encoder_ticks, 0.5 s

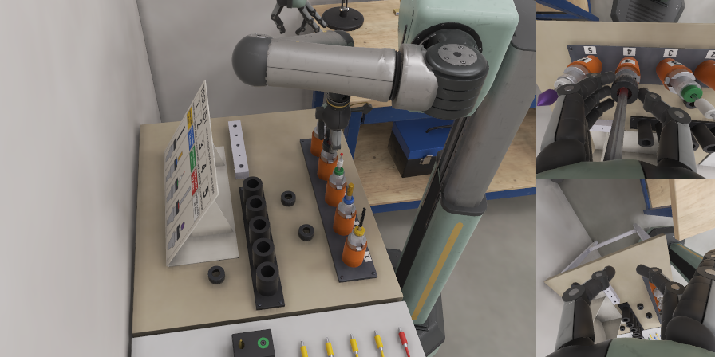R joints 126 69 -129 123 -79 8 -39, 416 -370 1134, 0 1 -100, -100 1 0, 30, tips 0 -24 145, 23 103 129, 0 23 147, -23 99 133. L joints 90 0 -114 129 -68 -18 139, 255 -22 1006, 1 -7 -100, -24 97 -8, 36, tips 0 26 145, 23 -22 146, 0 -28 147, -23 -24 146. Torso joints 907. Base. Camera 289 984 1951, 9 -66 -74, -99 -15 1
3480,2834,585,3448,1144,2138,1605,30,0,-24,145,23,103,129,0,23,147,-23,99,133,3071,2049,757,3513,1272,1845,3631,36,0,26,145,23,-22,146,0,-28,147,-23,-24,146,907,0,0,2048

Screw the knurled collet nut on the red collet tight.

3483,2836,585,3449,1142,2139,1603,30,0,-24,145,23,102,130,0,23,146,-23,103,129,3103,2057,737,3493,1331,1906,3063,20,0,4,137,23,-13,143,0,-9,142,-23,-14,143,906,0,0,2048
